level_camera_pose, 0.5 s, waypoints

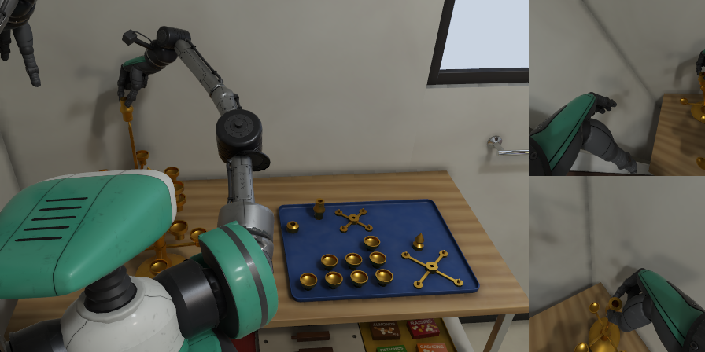R -351 607 1180, -34 90 -29, -64 1 77, 9, tips 16 30 124, 16 64 125, 6 45 63, -10 43 56, -22 42 51. L -440 380 861, -9 99 8, 75 12 -65, 96, tips 15 12 123, 21 -106 124, 4 -106 125, -13 -107 122, -28 -104 102. Base. Camera 967, 1 58 81, 100 -1 0
R412652545466590471436501577009t500500500i500500500m500500500r500500500l500500500 L390595465491599508575512435096t500500500i500500500m500500500r500500500l500500500 B500500500

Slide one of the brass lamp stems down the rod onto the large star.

R412686546467590472436501577000t503520494i503481494l501499501
